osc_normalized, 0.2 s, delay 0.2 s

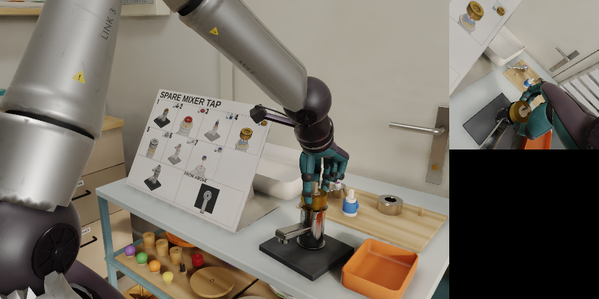R 600 -22 130, -2 0 -100, 99 14 -2, 43, tips 15 17 124, 24 75 126, 6 76 126, -10 42 56, -22 41 51. Base. Camera -40 -345 462, 71 62 -32, 66 -75 -1

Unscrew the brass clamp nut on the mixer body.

[0.000, 0.002, -0.004, 0.001, 0.008, 0.665, 0.41, 0.000, 0.000, 0.000, 0.000, 0.000, 0.000, 0.000, 0.000, 0.000, 0.000, 0.000, 0.000, 0.000, 0.000, 0.000, 0.000, 0.000, 0.000]
